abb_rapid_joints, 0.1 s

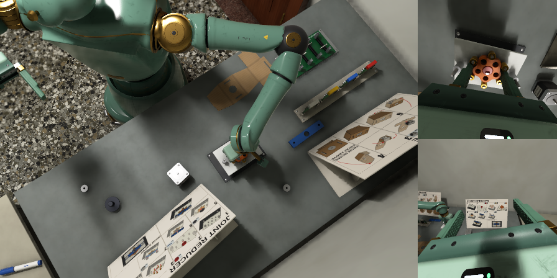R joints 111 44 -49 135 -131 70 20, 439 -32 520, 60 78 -14, 79 -57 22, 110. L joints 78 100 -83 121 -120 84 42, 352 479 70, 0 -1 -100, 70 -71 1, 60. Torso joints 203. Base. Camera 588 420 1241, -22 -4 -98, -18 98 0
T_ROB_R: MoveAbsJ [111.4,44.2,-48.6,135.2,-131.3,70.1,20.5], vmax, fine, tool0;
T_ROB_R: g_MoveTo 110.0;
T_ROB_L: MoveAbsJ [78.1,100.4,-82.8,120.8,-119.9,84.2,41.7], vmax, fine, tool0;
T_ROB_L: g_MoveTo 60.1;
Set_torso [202.8];
Set_base [0.0,0.0,0.0];

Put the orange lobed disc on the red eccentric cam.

T_ROB_L: MoveAbsJ [78.0,100.3,-82.9,120.8,-120.0,84.1,41.7], vmax, fine, tool0;
T_ROB_L: g_MoveTo 75.1;
Set_base [0.2,0.0,0.0];
